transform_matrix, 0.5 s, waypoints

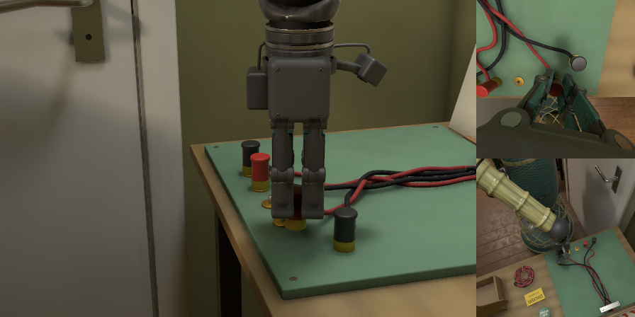R 601 -47 47, 0 0 -100, -39 -92 0, 19. Camera 354 -621 323, 29 89 -36, 95 -31 -2
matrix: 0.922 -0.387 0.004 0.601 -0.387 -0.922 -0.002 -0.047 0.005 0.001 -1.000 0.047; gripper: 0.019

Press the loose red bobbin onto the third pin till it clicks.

matrix: 0.965 -0.262 0.005 0.602 -0.262 -0.965 -0.002 0.002 0.006 0.001 -1.000 0.062; gripper: 0.008
